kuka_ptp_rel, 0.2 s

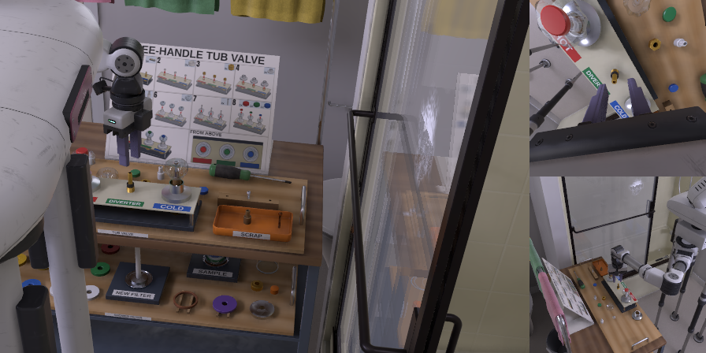R joints -33 103 86 122 78 87 -151, 592 -196 992, 0 1 -100, 88 -48 0, 31. Torso joints 670. Base. Camera -644 -339 1700, 85 -10 -52, -8 -99 7

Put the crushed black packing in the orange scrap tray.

PTP_REL {A1 -0.33, A2 -0.04, A3 -0.22, A4 0.87, A5 -0.24, A6 -0.09, A7 0.15}
